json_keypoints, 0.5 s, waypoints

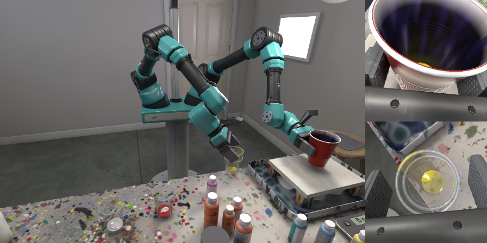R 710 132 124, 29 64 -71, 91 -41 0, 94. L 797 424 155, 97 18 -18, 18 -98 -1, 77. Camera 1358 -173 571, -90 14 -42, 16 99 -1
{"right": {"points": [674.7, 54.9, 208.9, 658.0, 155.3, 123.7, 761.5, 108.4, 123.9]}, "left": {"points": [680.3, 403.2, 176.3, 805.1, 376.5, 154.6, 787.9, 472.2, 155.9]}}

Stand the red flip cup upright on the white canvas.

{"right": {"points": [671.7, 47.6, 227.0, 654.4, 147.2, 141.0, 757.9, 100.3, 140.8]}, "left": {"points": [680.2, 403.9, 166.0, 804.7, 377.1, 144.4, 788.4, 471.6, 145.7]}}
